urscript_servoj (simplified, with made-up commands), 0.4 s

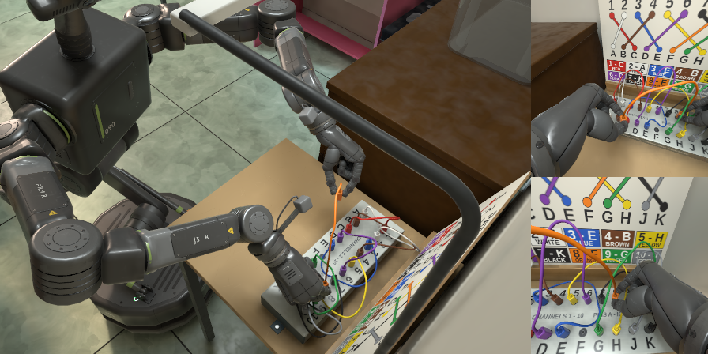R joints 113 34 -118 92 49 -55 132, 680 -162 80, 36 39 -85, 74 -67 0, 1, tips 13 35 125, 16 57 126, 6 45 62, -10 43 56, -22 42 51. L joints 102 28 -85 90 60 -60 92, 648 17 168, 11 -51 -86, -98 -22 0, 1, tips 15 -36 124, 16 -58 125, 7 -45 63, -10 -43 56, -22 -41 51. Torso joints 176. Base. Camera 714 -543 900, -24 57 -79, 92 39 0
right: servoj([1.9726, 0.5952, -2.0539, 1.6019, 0.8590, -0.9604, 2.2973])
right: rq_move(252)
right: set_thumb([0.013, 0.035, 0.125])
right: set_index([0.016, 0.057, 0.126])
right: set_middle([0.006, 0.045, 0.062])
right: set_ring([-0.010, 0.043, 0.056])
right: set_little([-0.022, 0.042, 0.051])
left: servoj([1.7802, 0.4937, -1.4896, 1.5621, 1.0391, -1.0515, 1.6013])
left: rq_move(253)
left: set_thumb([0.015, -0.036, 0.124])
left: set_index([0.016, -0.058, 0.125])
left: set_middle([0.007, -0.045, 0.063])
left: set_ring([-0.010, -0.043, 0.056])
left: set_little([-0.022, -0.041, 0.051])
set_torso([0.176])
set_base([0.000, 0.000, 0.0000])

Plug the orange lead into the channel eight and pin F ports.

right: servoj([1.9674, 0.5925, -2.0548, 1.6006, 0.8570, -0.9581, 2.3006])
right: rq_move(255)
right: set_thumb([0.017, 0.057, 0.117])
right: set_index([0.020, 0.035, 0.117])
right: set_middle([0.006, 0.045, 0.063])
right: set_little([-0.021, 0.041, 0.051])
left: rq_move(255)
left: set_thumb([0.016, -0.043, 0.122])
left: set_index([0.017, -0.050, 0.122])
left: set_ring([-0.011, -0.043, 0.056])
left: set_little([-0.021, -0.041, 0.052])
set_base([0.000, 0.000, -0.0001])
